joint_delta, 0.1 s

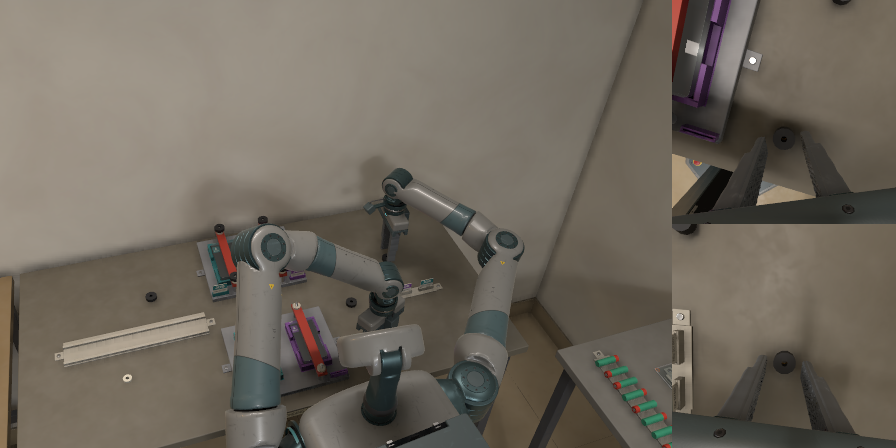R joints 98 47 -88 79 94 -98 -50, 684 -382 40, 0 1 -100, 99 -14 0, 45. L joints 132 -12 -108 107 127 -57 123, 359 -176 40, 0 0 -100, 37 -93 0, 45. Torso joints 506. Base. Camera -544 415 1379, 68 -34 -65, -41 -91 5

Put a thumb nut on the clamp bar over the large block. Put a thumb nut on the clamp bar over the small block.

R493500499501496507500500 L496496494502494508504500 B500500500
